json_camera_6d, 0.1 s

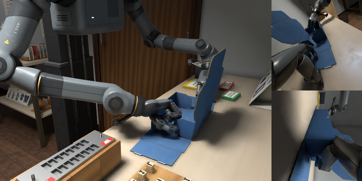R 136 121 687, 71 67 -21, 63 -47 62, 0, tips 12 36 107, 24 48 108, 6 45 63, -14 43 56. L 289 42 964, -3 97 24, 32 -21 92, 23, tips 16 -18 108, 26 -72 109, 6 -44 75, -13 -40 67. Base. Camera 376, -1 -94 -34
{"right": {"position": [0.136, 0.121, 0.687], "rotation": [-0.319, 0.574, 0.755, 0.631, -0.465, 0.620], "gripper": 0.000, "thumb": [0.012, 0.036, 0.107], "index": [0.024, 0.048, 0.108], "middle": [0.006, 0.045, 0.063], "ring": [-0.014, 0.043, 0.056]}, "left": {"position": [0.289, 0.042, 0.964], "rotation": [-0.948, -0.105, 0.302, 0.318, -0.213, 0.924], "gripper": 0.023, "thumb": [0.016, -0.018, 0.108], "index": [0.026, -0.072, 0.109], "middle": [0.006, -0.044, 0.075], "ring": [-0.013, -0.040, 0.067]}, "base": [0.000, 0.000, 0.000]}

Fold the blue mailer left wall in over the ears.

{"right": {"position": [0.137, 0.135, 0.687], "rotation": [-0.305, 0.587, 0.750, 0.632, -0.464, 0.621], "gripper": 0.000, "thumb": [0.020, 0.054, 0.097], "index": [0.023, 0.033, 0.097], "middle": [0.006, 0.045, 0.063], "ring": [-0.013, 0.042, 0.056]}, "left": {"position": [0.289, 0.031, 0.956], "rotation": [-0.948, -0.110, 0.300, 0.312, -0.121, 0.942], "gripper": 0.020, "thumb": [0.017, -0.021, 0.107], "index": [0.026, -0.072, 0.109], "middle": [0.006, -0.043, 0.074], "ring": [-0.013, -0.040, 0.066]}, "base": [0.000, 0.000, -0.001]}
